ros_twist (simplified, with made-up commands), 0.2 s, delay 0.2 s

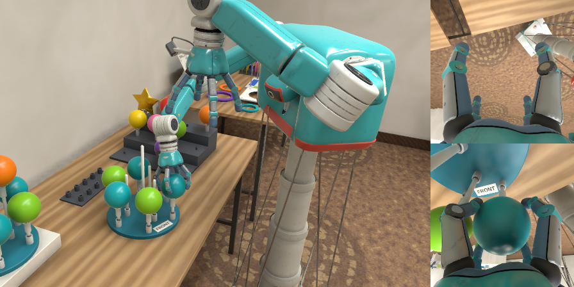R 430 -60 886, -11 34 -93, -89 39 25, 81, tips 0 -49 123, 48 0 123, 0 45 123, -46 0 123. L 439 331 1323, 0 0 -100, 0 -100 0, 126, tips 0 73 123, 73 0 123, 0 -73 123, -73 0 123. Base. Camera 622 1058 1602, -25 -87 -43, -97 25 7

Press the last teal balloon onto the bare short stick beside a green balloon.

right_twist: {linear: {x: -0.001, y: 0.000, z: -0.020}, angular: {x: 0.00, y: 0.00, z: 0.00}}
right_gripper: {position: 0.067}
right_thumb: {thumb_x: 0.000, thumb_y: 0.000, thumb_z: 0.000}
right_index: {index_x: 0.000, index_y: -0.005, index_z: -0.003}
right_middle: {middle_x: 0.000, middle_y: 0.000, middle_z: 0.000}
right_ring: {ring_x: 0.000, ring_y: -0.005, ring_z: -0.004}
left_twist: {linear: {x: 0.000, y: 0.000, z: 0.000}, angular: {x: 0.00, y: 0.00, z: 0.00}}
left_gripper: {position: 0.126}
left_thumb: {thumb_x: 0.000, thumb_y: 0.000, thumb_z: 0.000}
left_index: {index_x: 0.000, index_y: 0.000, index_z: 0.000}
left_middle: {middle_x: 0.000, middle_y: 0.000, middle_z: 0.000}
left_ring: {ring_x: 0.000, ring_y: 0.000, ring_z: 0.000}
cmd_vel: {linear: {x: 0.000, y: 0.000}, angular: {z: 0.00}}
